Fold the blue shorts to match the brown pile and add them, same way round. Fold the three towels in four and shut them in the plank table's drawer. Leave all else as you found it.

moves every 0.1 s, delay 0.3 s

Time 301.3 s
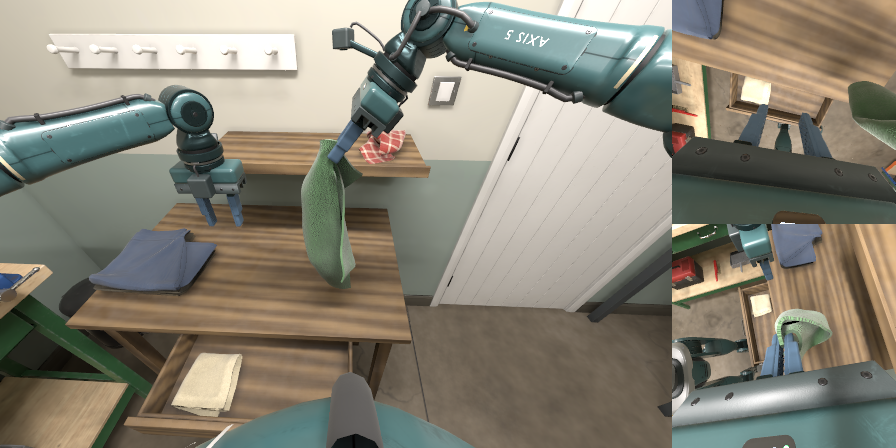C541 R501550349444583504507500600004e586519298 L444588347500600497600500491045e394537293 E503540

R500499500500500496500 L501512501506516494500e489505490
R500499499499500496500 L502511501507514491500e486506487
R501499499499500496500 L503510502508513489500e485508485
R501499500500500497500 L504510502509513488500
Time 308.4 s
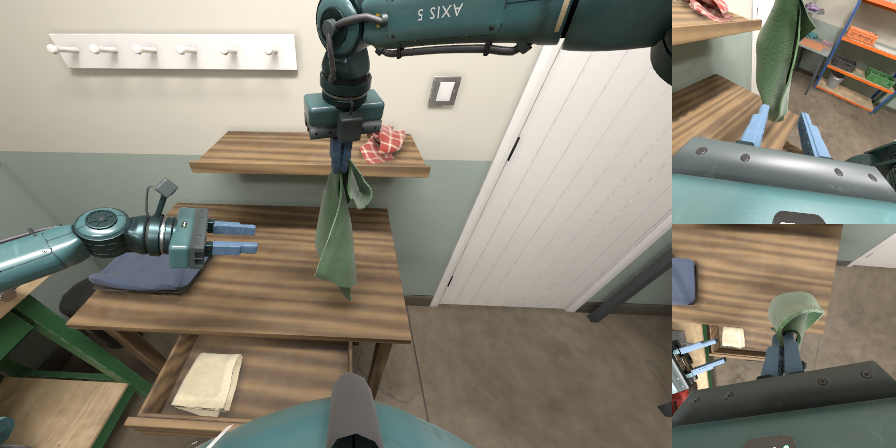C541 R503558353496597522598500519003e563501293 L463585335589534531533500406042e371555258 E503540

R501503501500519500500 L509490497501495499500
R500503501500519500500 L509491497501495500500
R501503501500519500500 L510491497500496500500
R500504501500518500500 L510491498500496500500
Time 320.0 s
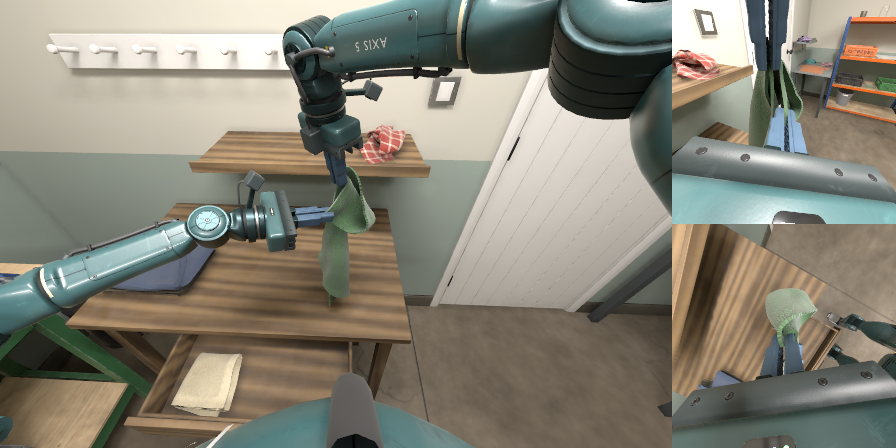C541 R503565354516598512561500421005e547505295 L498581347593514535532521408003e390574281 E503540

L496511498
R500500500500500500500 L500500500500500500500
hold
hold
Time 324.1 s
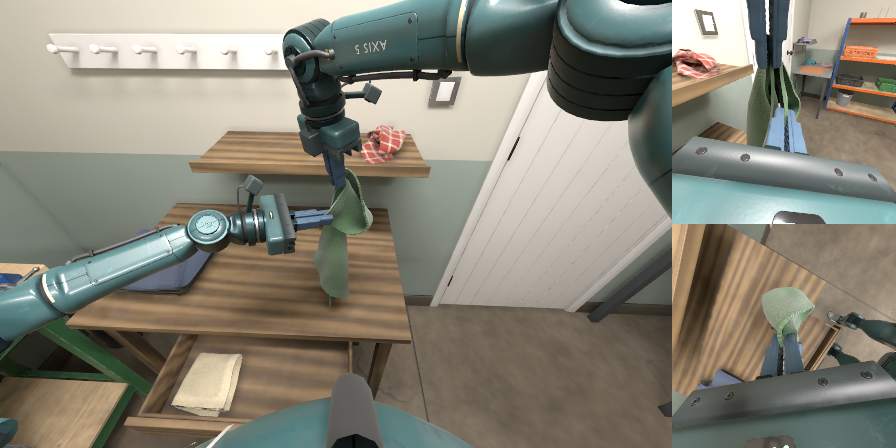C541 R503566354515598511561500421005e547505295 L498582347593514534531521407003e390575280 E503540

hold
R500498500501500499509
hold
R501499500500500499509
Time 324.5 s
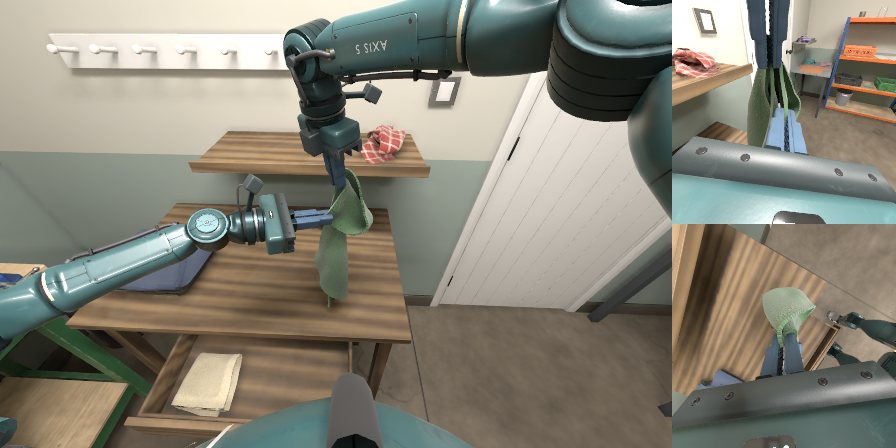C541 R503566354515598511561500421005e547505295 L498582347593514534531521407003e390575280 E503540

hold
R501499501500500500509
hold
hold
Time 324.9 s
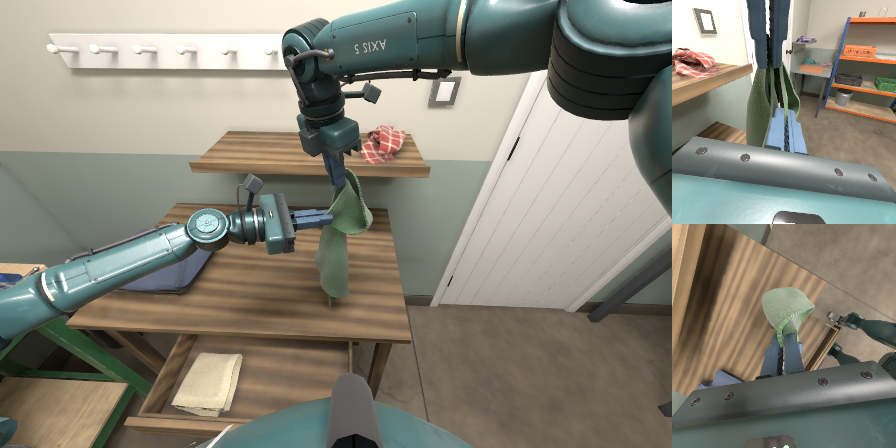C541 R503566354515598512561500421005e547505295 L498582347593514534531521407003e390575281 E503540

hold
R501499500500500499509
L500502500
L500505500
L500507499
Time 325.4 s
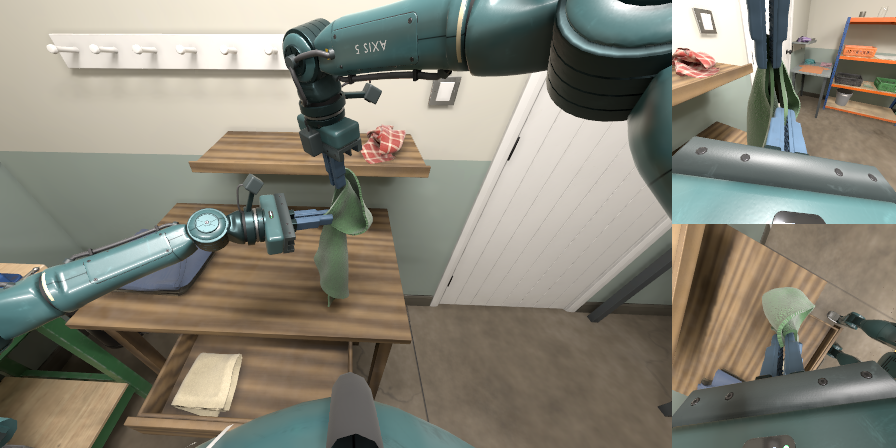C541 R503566354515598512561500421005e547505295 L498582347593514534531521407003e390575280 E503540

L500508499
L500508499
L500509499
L500510499
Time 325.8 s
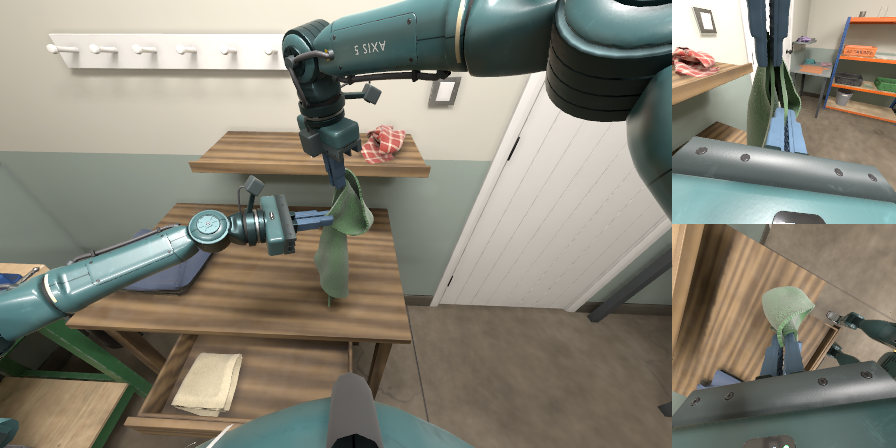C541 R503567354515598511561500421005e547505295 L498583347593514534531521407003e390576280 E503540

R502496502 L499511499
R502496502501500499509 L499511499
L499512498
R503494502501500499509 L499512498499500502500
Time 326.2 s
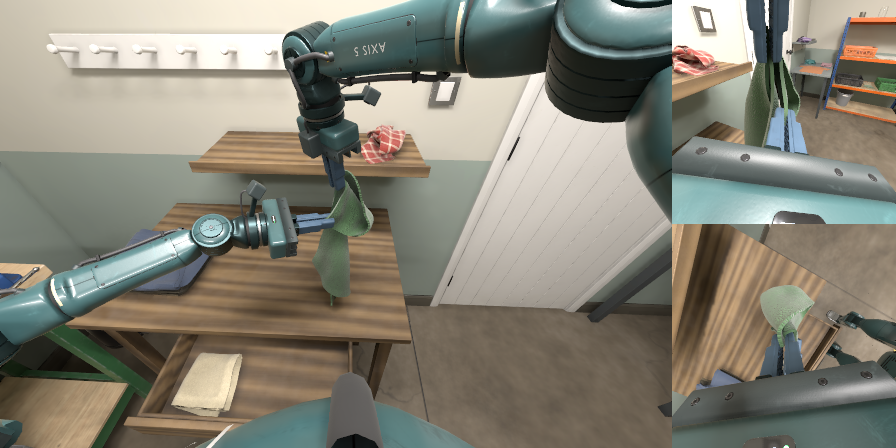C541 R503567353515598511561500421005e547505295 L499585347593513535532521407003e391578280 E503540

R503493503501500499509 L499513498
R503493503501500499509 L499514498
R503493503501500498509 L499515497
R504492503501500498509 L498516497
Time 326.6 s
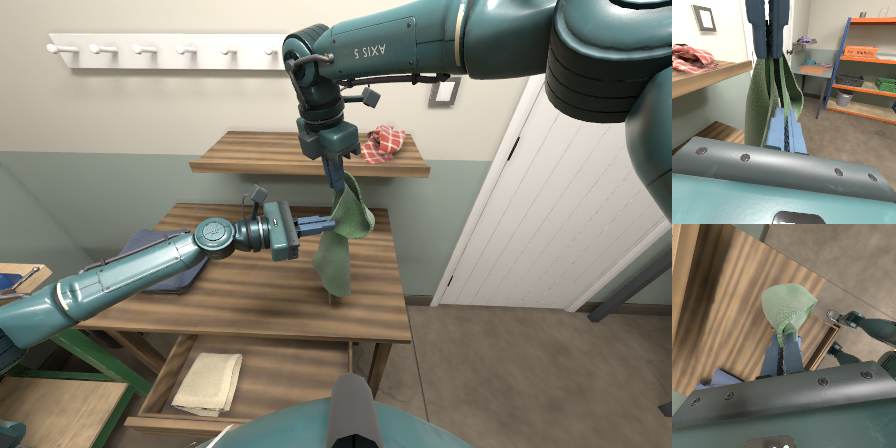C541 R502568353514598511561500421005e547505295 L499587348593512535532521408003e392580280 E503540

R504491503502500498509 L498517497
R504491503502500498509 L498516497
R504490504502500498509
R504489504502500498509
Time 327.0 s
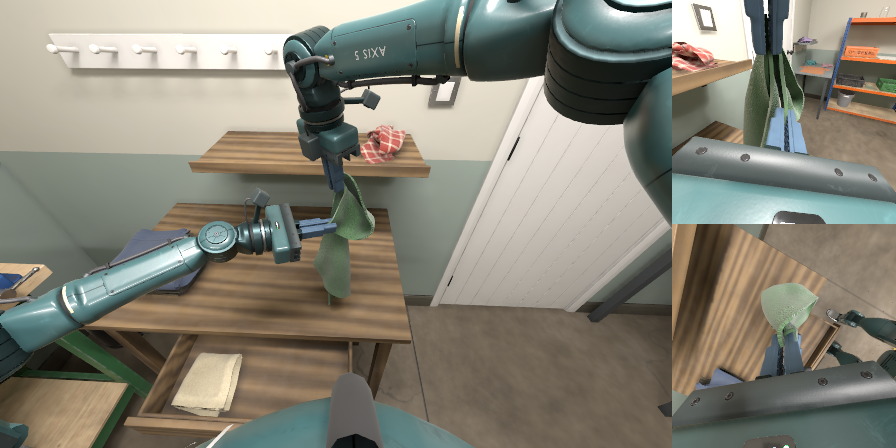C541 R502568353514599510561500421005e548505296 L500588348593512535532521408003e393582279 E503540

hold
R504489504502500498509 L498513496
hold
R503489504501500497509
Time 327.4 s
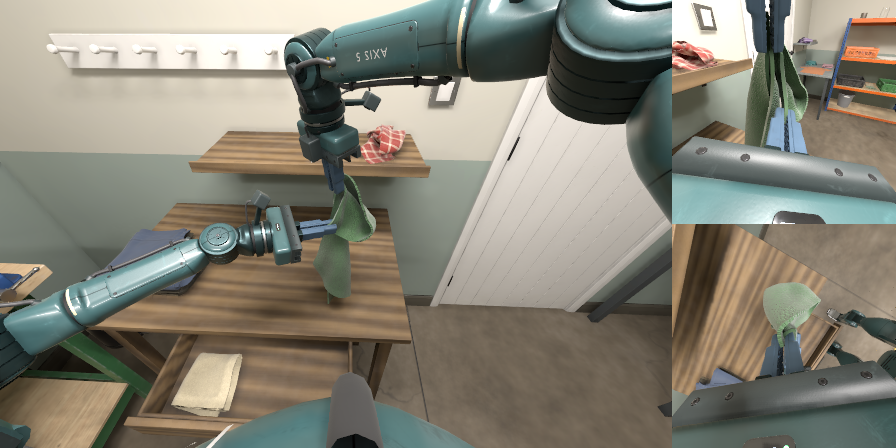C541 R502569353513599510561500421005e548505296 L500589348593511535533521408003e393582279 E503540

R503489504502500497509
R504489504502500498509
R504489504502500498509
R504489504
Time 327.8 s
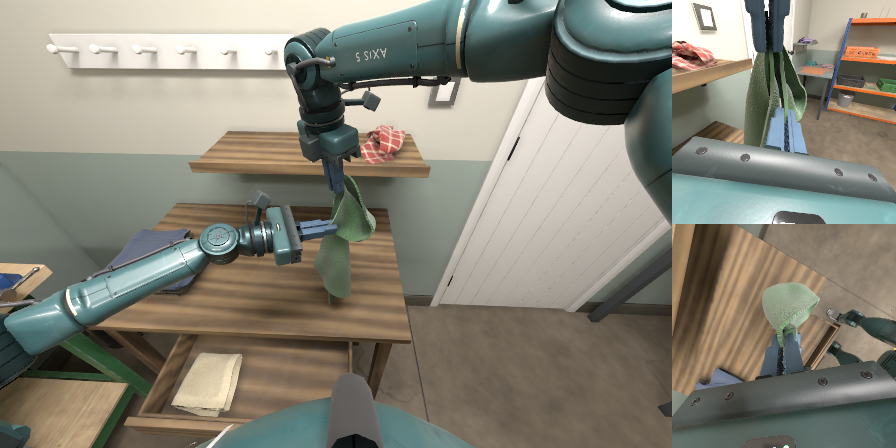C541 R502569353514598511561500421005e547506296 L500589348593511536533521408003e393582279 E503540

R504489504502500498509
R504489504502500498509
hold
hold
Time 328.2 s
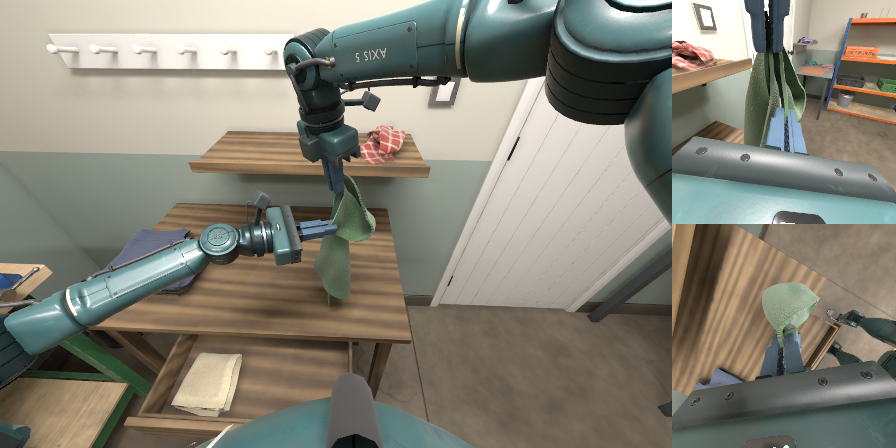C541 R502569353513599510561500421005e548506296 L500589348593511536533521408003e393582279 E503540

hold
hold
hold
hold
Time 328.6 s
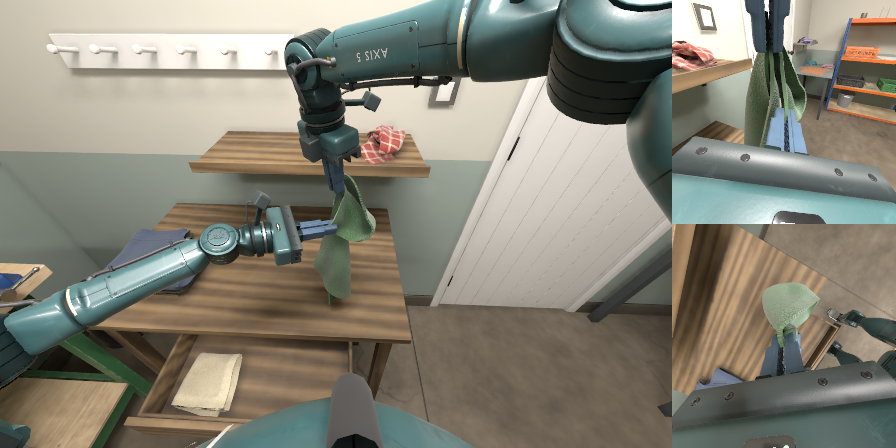C541 R502569353513599511561500421005e548506296 L500589348593511536533521408003e393582279 E503540

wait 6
R503488504 L497512497
R503485504 L497505497
R503483503 L497498497
R504481503 L497490496
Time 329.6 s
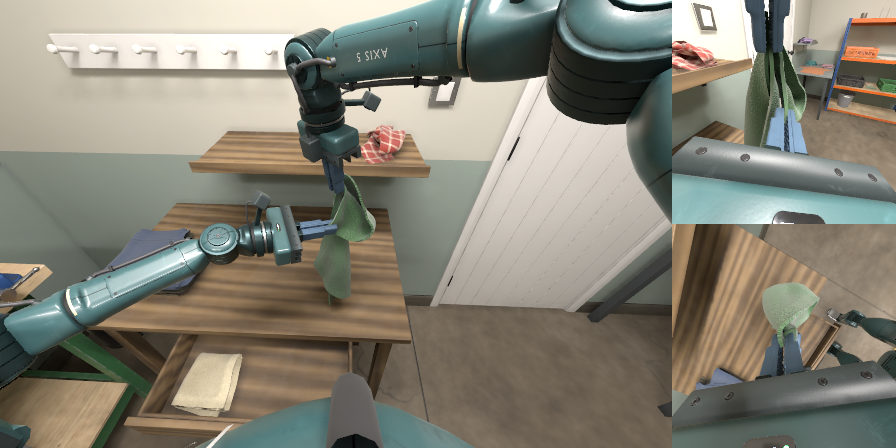C541 R502569353513599511561500421005e548506296 L500589348593511536533521408003e393582279 E503540

R503481503 L496485497e491477506
R502481502 L496480498e491475506
R501483501 L497476499
R501484501 L497473499
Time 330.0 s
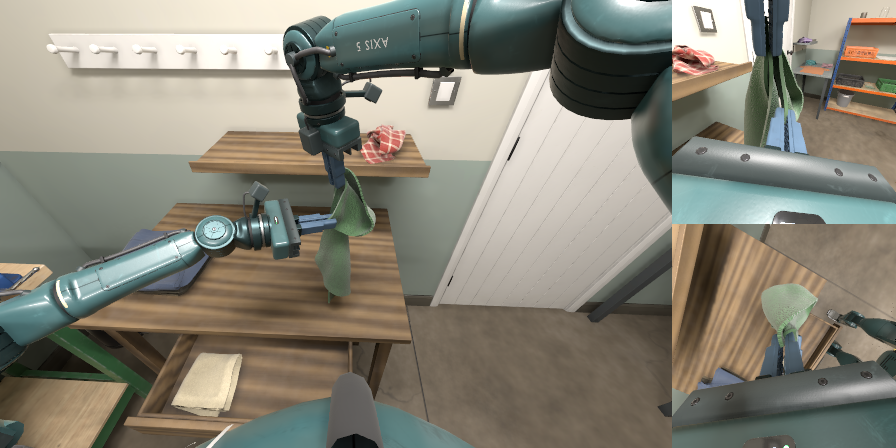C541 R503564354514598511561500421005e547504295 L500583347593513535532521408003e391576281 E503540

R500486500500500499500 L497471500
R499488500 L497471501
R499490499 L498473501
R500491500 L498477500
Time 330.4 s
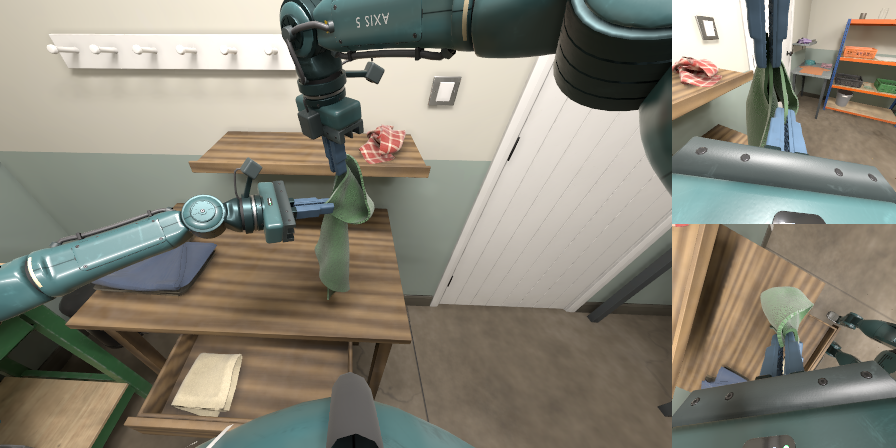C541 R503558354515598512561500421005e546502294 L498572347593515535532521407003e388567283 E503540

R500493500 L498481500
L499489500
L500496500
R500500500
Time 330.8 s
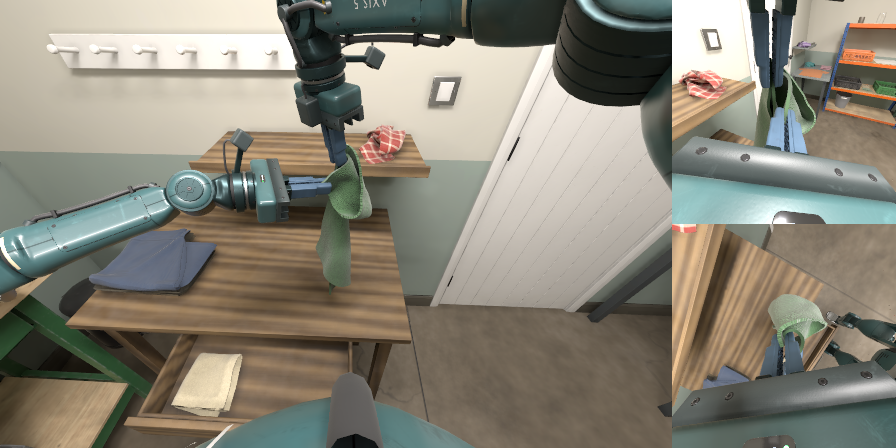C541 R503554354516598512561500421005e545502293 L497562348593515535532521407003e387561284 E503540

L500500500
hold
hold
hold
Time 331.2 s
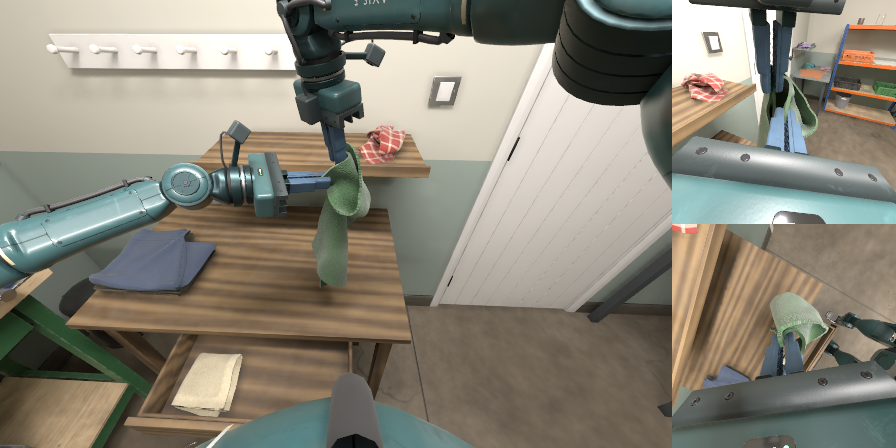C541 R503554354516598512561500421005e545502293 L497561348593514535532521407003e387560284 E503540

hold
R500500500500500500524
hold
hold
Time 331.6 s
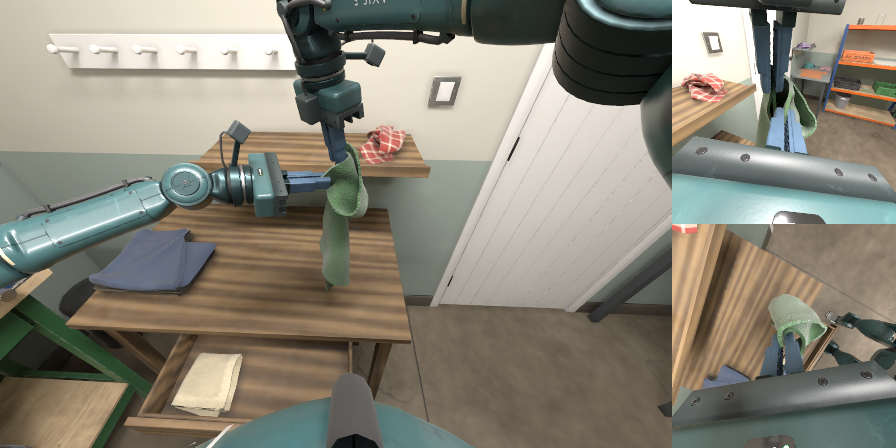C541 R503554354516598512561500421005e545502293 L497561348593514535532521407003e387560284 E503540

hold
hold
L500499500
hold
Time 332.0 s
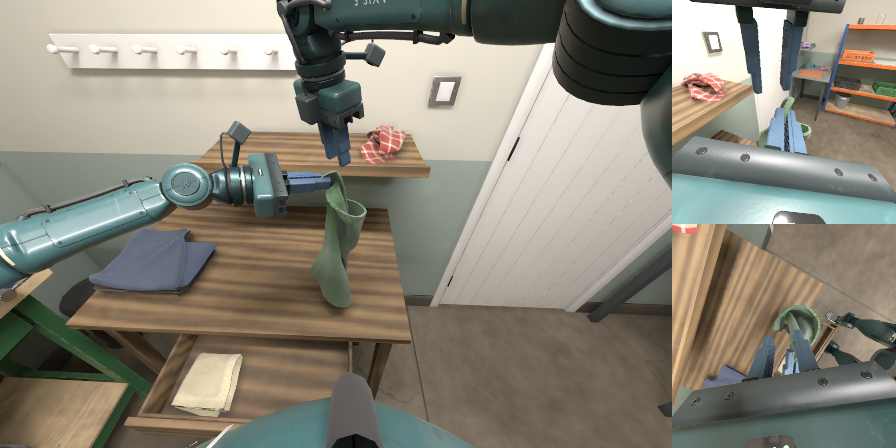C541 R503554354516598512561500421029e545502293 L497561348593514535532521407003e387560284 E503540

hold
hold
hold
hold
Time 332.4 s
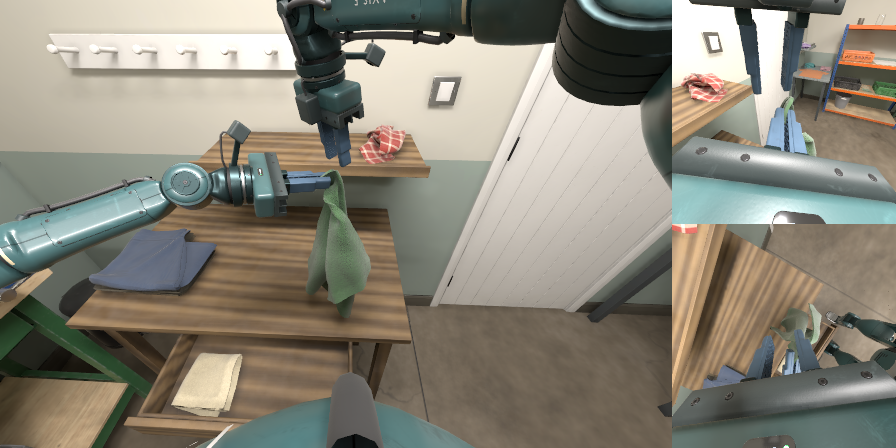C541 R503554354516598512561500421029e545502293 L497561348593514535532521407003e387560284 E503540

hold
hold
hold
hold
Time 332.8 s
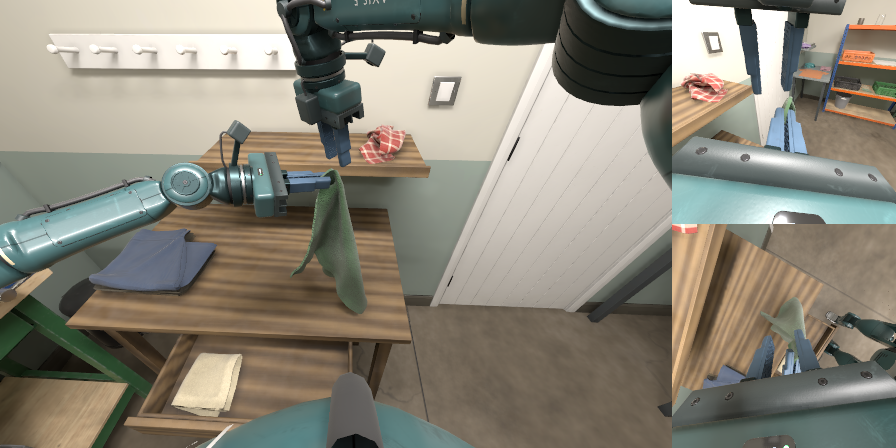C541 R503554354516598512561500421029e545502293 L497561348593514535532521407003e387560284 E503540

hold
R509490502500500500506 L495497500e497495498
R518482505500500500510 L490495500500500501500e494493495
R523483505500498500500 L489494500499501503500
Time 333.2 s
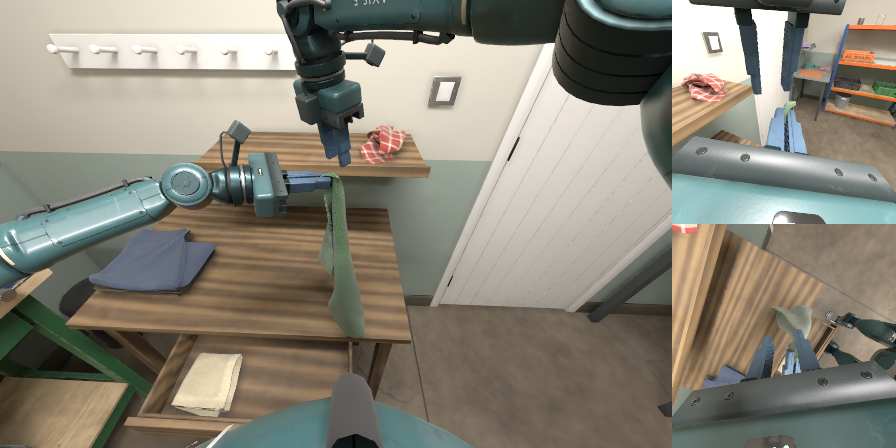C541 R503554354516598512561500421029e545502293 L497561348593514535532521407003e387560284 E503540

R524491503500495500500 L492495500497501505500
R525500503501492499500 L493495502496500505500
R527507502501489499500 L492495502496500506500
R528512501501487499500 L492496501496501507500
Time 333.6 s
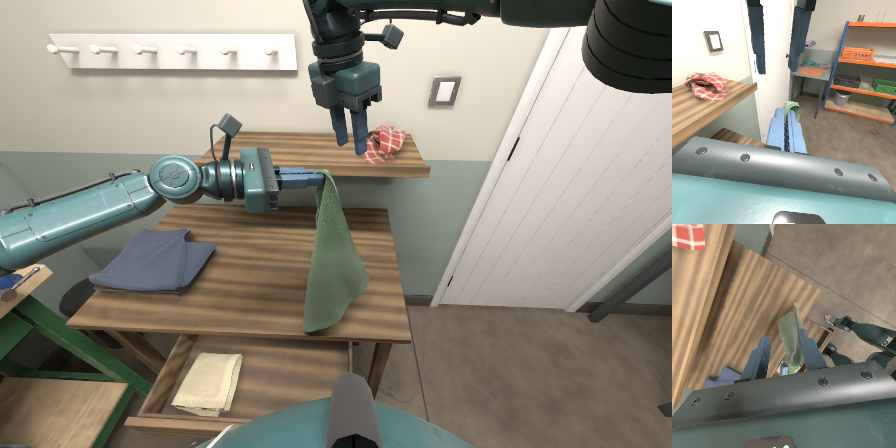C541 R513548356515598513565500424039e552499292 L493559348592520534530519407003e385557283 E503540

R529516501501485499500 L492495501496501507500
R528520501501485499500 L493496501496500507500
R526523501501485499500 L492495502496500507500
R522524501502484499500 L492495502496501508500
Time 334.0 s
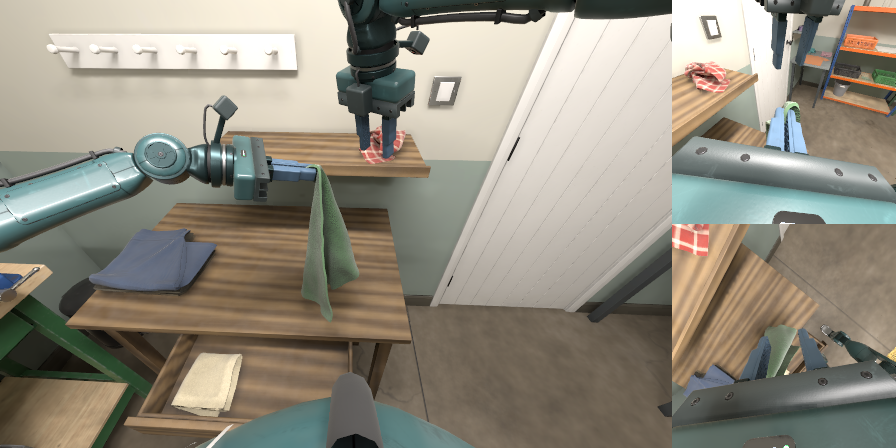C541 R523552356514598517577500436039e565497291 L490557348590529532528517405003e384551283 E503540

R517524501502483499500 L492496502495501508500
R509523501503483499500e517504498 L493496502495500508500
R502522500504483499500 L493496503495500508500
R499522499505483500500 L493495503495501509500
